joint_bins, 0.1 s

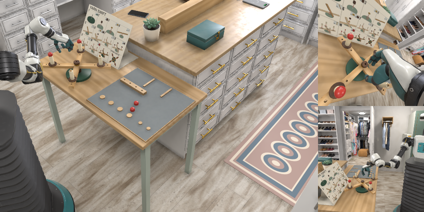R joints 42 7 70 -32 -102 70, 553 -397 994, 0 0 -100, 11 -99 0, 39, tips 15 20 124, 24 74 125, 6 74 125, -10 41 66, -22 39 60. Torso joints 407. Base. Camera -1171 -484 2088, 70 -21 -69, -27 -96 2

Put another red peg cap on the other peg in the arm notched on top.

128 128 128 128 128 128 103 128 128 128 128 128 128 128 128 128 128 128 128 128 128 128 128 135 133 120
